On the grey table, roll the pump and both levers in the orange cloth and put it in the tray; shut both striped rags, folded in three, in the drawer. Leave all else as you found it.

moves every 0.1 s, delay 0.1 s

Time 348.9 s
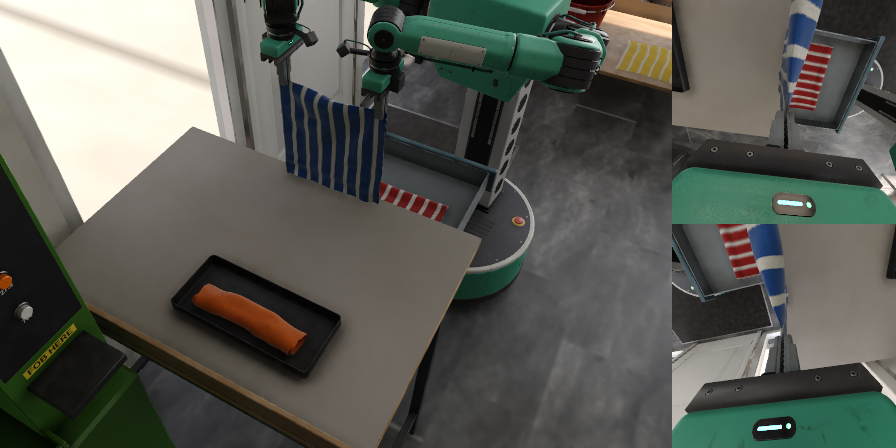C548 R473709554500600500452499413002e462677644 L529709523500600500548500588002e623664508

R538498508 L539498508
R537498509 L536499509
R534499509 L534499509
R532500510501500499500 L532499510
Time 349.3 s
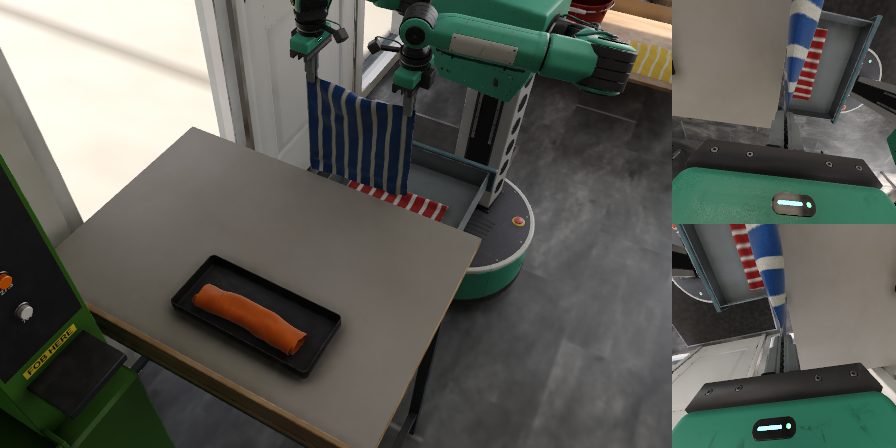C548 R489708557500600500452499412002e462675644 L545708526500600500548500588002e637663505

R532500511 L531499511
R531500511501500499500e503494497 L530500512502500499500
R529500512502500499500 L529501512
R527501512502500499500 L528501512502500499500e520499498
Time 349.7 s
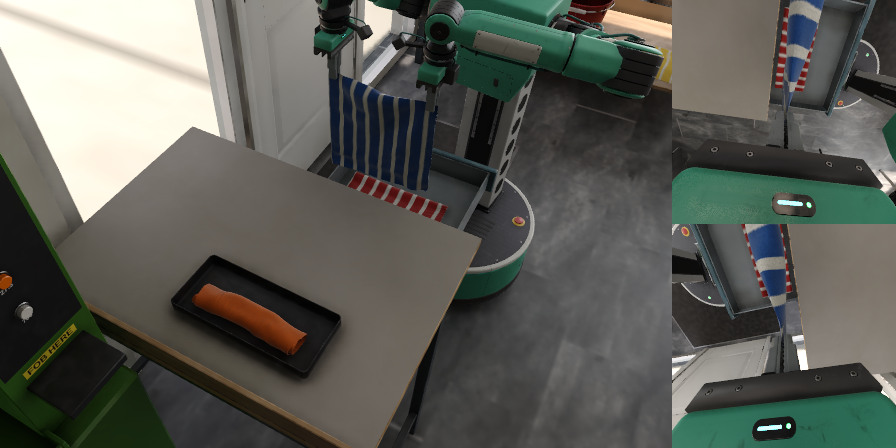C548 R500709561501600501452501413002e463674644 L556709530500600501548499588002e645663503

R524501513 L525501513
R522501515501500499500 L521501514501500499500
R519503516502500499500 L518503516502500499500
R516506515502500499500 L517505516502500499500
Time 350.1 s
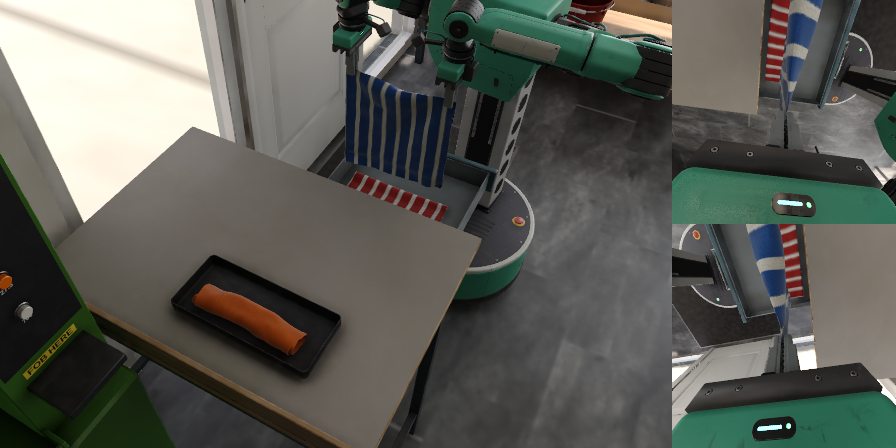C548 R512710567502600503452504413002e463672644 L568710536501600503548497588002e654663502

R515509515 L516509515
R515510516501500499500 L515511515501500499500
R515512516502500499500 L514512516502500499500
R513513515 L513513516502500499500
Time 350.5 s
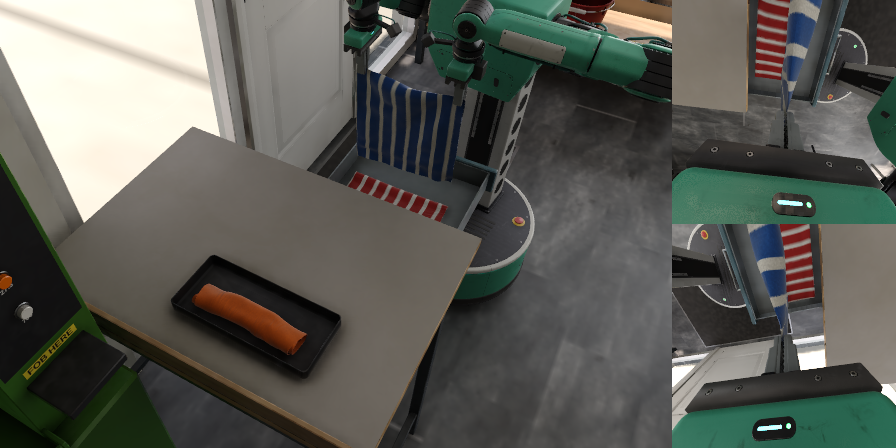C548 R518714574503600505452506413002e462674646 L574714543503600505548494587002e658664501

R512513514501500499500 L511513515e502502499
R510512514501500499500 L510512514501500499500e502500500
R509512514501500499500e499502504 L509511514e501503499
R509511514502500499500 L509511513501500499500e500504498
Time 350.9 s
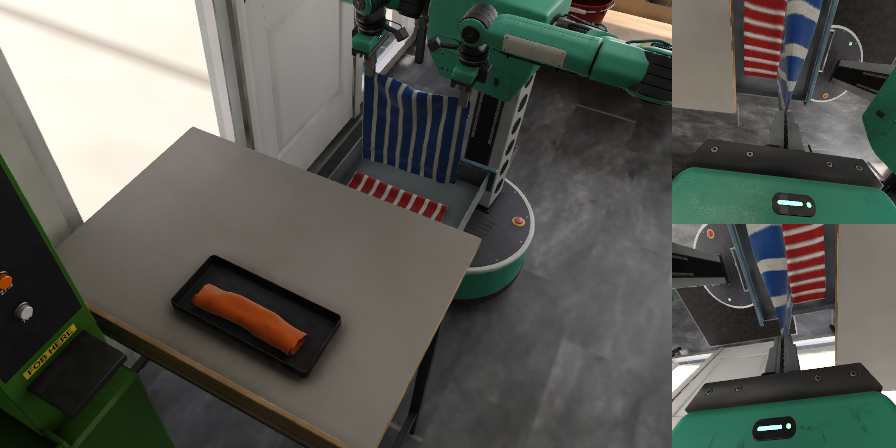C548 R522720580504600507452508413002e461676648 L579720549504600507548492587002e658665501

R508510513 L508511512502500499500
R508511512501500499500 L507511512
R507511511501500499500 L507511512501500500500
R507510510 L507510511501500500500
